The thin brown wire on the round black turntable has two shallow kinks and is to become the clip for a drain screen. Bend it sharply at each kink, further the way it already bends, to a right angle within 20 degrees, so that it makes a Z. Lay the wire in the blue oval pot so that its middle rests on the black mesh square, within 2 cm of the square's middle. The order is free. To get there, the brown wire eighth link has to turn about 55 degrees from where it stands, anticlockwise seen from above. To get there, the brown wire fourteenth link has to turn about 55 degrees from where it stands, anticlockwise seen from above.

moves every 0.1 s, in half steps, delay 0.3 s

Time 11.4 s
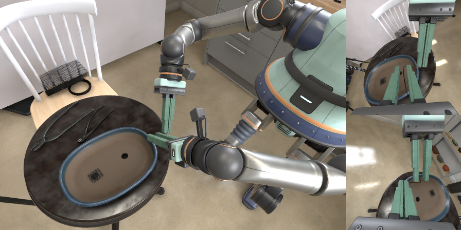C552 R508634336498567426411465470001e529618445 L497630331442559557581534547016e603605297

R468506485500510492500 L550456442
R443512474500514486500 L556462426502500500514e542506449
R425516466499520482500 L557470420
R415518461501524480500 L552478424500500498510
R413518459501524480500 L540484441
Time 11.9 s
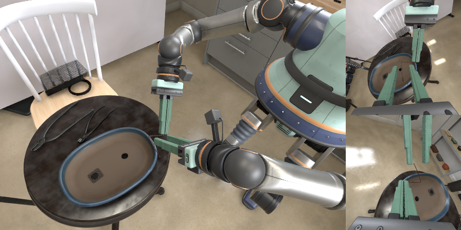C552 R504634335498567426409467474001e529619443 L505622323442559556581534547029e609605288

R413518461499524480500 L525490465500502500500
R413520461499524482500 L510496486
R417528463499524482500
R425546466499524484500
R443558476500518488500
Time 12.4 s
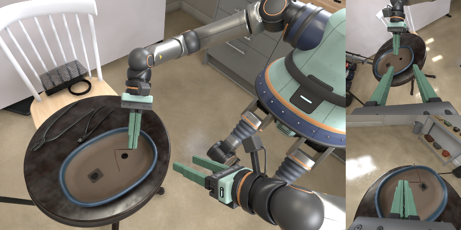C552 R482639324496568427401485492001e524619425 L517616306442559557581534547047e618605278

R464562485500512492500
R480554493500508496500
R490540496
R494526498500502500500
hold
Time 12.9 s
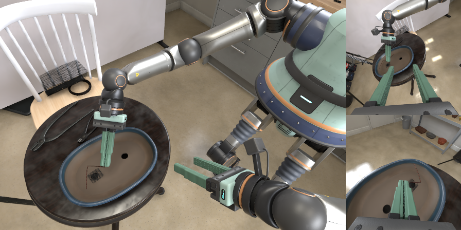C552 R465653316493569428400499509001e523616406 L517616305443559557581534547047e618605278

hold
hold
hold
R502508494
R502516490
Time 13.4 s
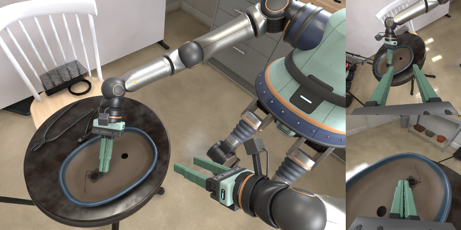C552 R464657316492569428401500511001e524616405 L517616305443559557581534547047e618605278

R502514492
R500508498500500500512
R500504500
hold
hold
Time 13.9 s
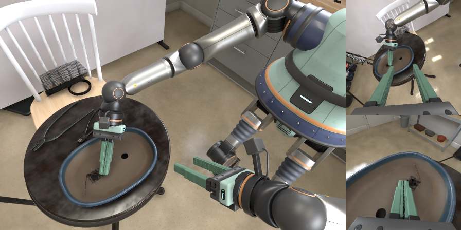C552 R464660314492569428401500511001e524616403 L517616305443559557581534547047e618605278

hold
hold
R500482514
R503460528500500500518e497506536
R505434540e493504546
R507422544500500500535
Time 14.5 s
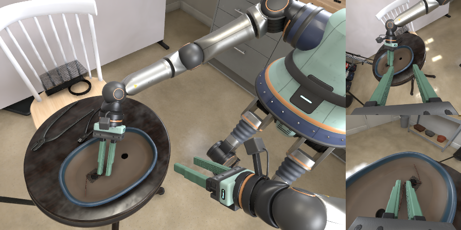C552 R465660314492569428401500511013e524617405 L517616305443559557581534547047e618605278

R505416546
R507418544500500498528
R505434536
R503452524
R502474512
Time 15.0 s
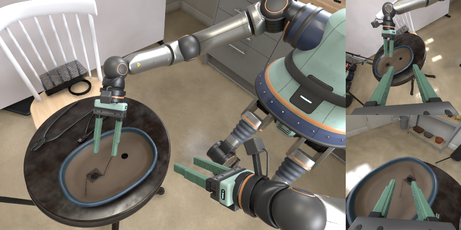C552 R465643325491569428401499511045e522616416 L517616305443559557581534547047e618605278

hold
hold
hold
hold
hold
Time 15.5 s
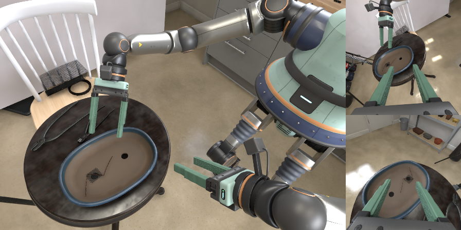C552 R466632331492569428401500512064e521613421 L517616305443559557581534547047e618605278

hold
hold
hold
hold
hold
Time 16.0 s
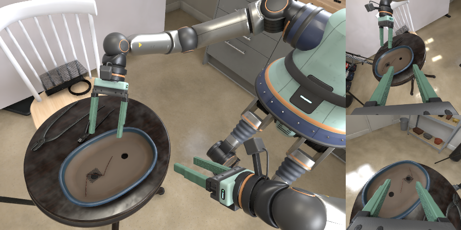C552 R466632330492569428401500511064e521613421 L517616305443559557581534547047e618605278

hold
hold
hold
hold
hold
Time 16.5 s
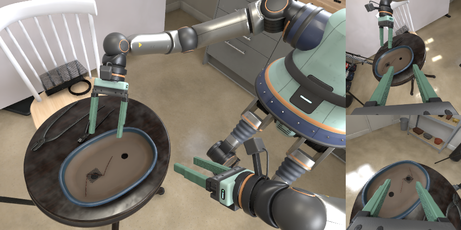C552 R466632330492569428401500511064e521613421 L517616305443559557581534547047e618605278

done
